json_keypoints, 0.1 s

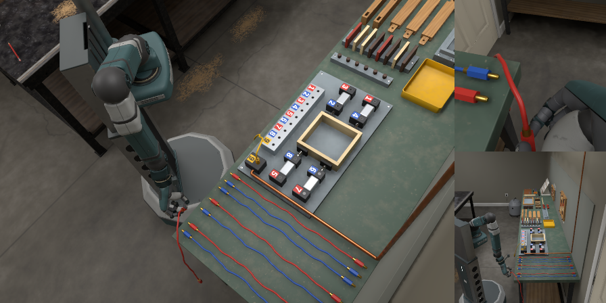R 68 -465 800, 56 -29 -78, -79 -47 -39, 3, tips 19 32 108, 18 56 109, 7 45 63. Base. Camera 327 -1014 2100, -3 50 -87, 96 -22 -16
{"arm": {"points": [1.1, -430.2, 893.1, 77.0, -459.7, 804.2, 58.9, -470.5, 795.3], "thumb": [19.4, 32.4, 108.2], "index": [18.4, 55.9, 109.1], "middle": [6.8, 44.7, 63.5]}, "base": [0.0, 0.0, 0.000]}

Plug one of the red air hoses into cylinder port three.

{"arm": {"points": [-9.6, -439.3, 947.0, 62.0, -464.8, 853.7, 46.4, -475.1, 846.7], "thumb": [20.5, 57.9, 89.6], "index": [25.5, 29.0, 86.6], "middle": [6.8, 45.4, 62.5]}}
